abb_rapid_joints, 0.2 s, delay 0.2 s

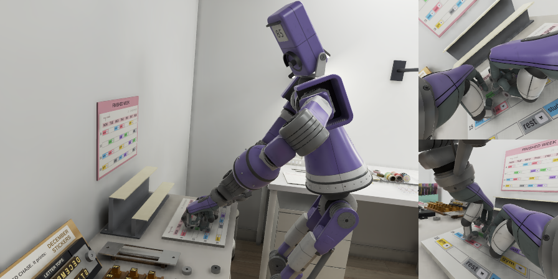R joints 51 -10 -86 62 -51 -30 121, 398 324 17, 21 67 -71, 83 27 50, 0, tips 21 44 80, 18 49 125, 6 43 74, -10 40 66. L joints 84 78 -112 112 4 -35 90, 403 355 6, 5 4 -100, -100 -1 -5, 10, tips 17 -29 106, 18 -64 107, 7 -44 70, -10 -41 63. Torso joints 476. Base. Camera 246 1288 519, 14 -97 -21, -98 -16 8
T_ROB_R: MoveAbsJ [51.2,-10.2,-85.9,62.0,-50.6,-30.2,120.8], vmax, fine, tool0;
T_ROB_R: g_MoveTo 0.0;
T_ROB_R: Set_thumb [21.0,44.3,80.4];
T_ROB_R: Set_index [17.7,48.5,124.8];
T_ROB_R: Set_middle [5.9,43.4,74.3];
T_ROB_R: Set_ring [-10.0,40.4,66.5];
T_ROB_L: MoveAbsJ [84.1,78.0,-112.4,111.7,4.1,-35.0,90.2], vmax, fine, tool0;
T_ROB_L: g_MoveTo 10.3;
T_ROB_L: Set_thumb [17.5,-28.6,106.4];
T_ROB_L: Set_index [18.1,-64.3,107.4];
T_ROB_L: Set_middle [6.7,-43.5,69.9];
T_ROB_L: Set_ring [-9.7,-40.8,62.9];
Set_torso [476.3];
Set_base [0.0,0.0,0.0];

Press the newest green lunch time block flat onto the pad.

T_ROB_R: MoveAbsJ [51.1,-10.5,-86.0,60.9,-50.7,-29.9,121.0], vmax, fine, tool0;
T_ROB_R: Set_thumb [20.9,44.4,80.4];
T_ROB_R: Set_index [18.0,45.2,124.0];
T_ROB_R: Set_middle [5.9,43.4,74.2];
T_ROB_R: Set_ring [-10.0,40.4,66.4];
T_ROB_L: MoveAbsJ [84.0,78.6,-112.3,112.2,3.9,-35.0,90.1], vmax, fine, tool0;
T_ROB_L: g_MoveTo 10.6;
T_ROB_L: Set_thumb [17.5,-28.8,106.3];
T_ROB_L: Set_index [18.0,-65.2,107.4];
T_ROB_L: Set_middle [6.7,-43.6,73.1];
T_ROB_L: Set_ring [-9.7,-40.6,65.6];
Set_base [0.0,0.1,0.0];
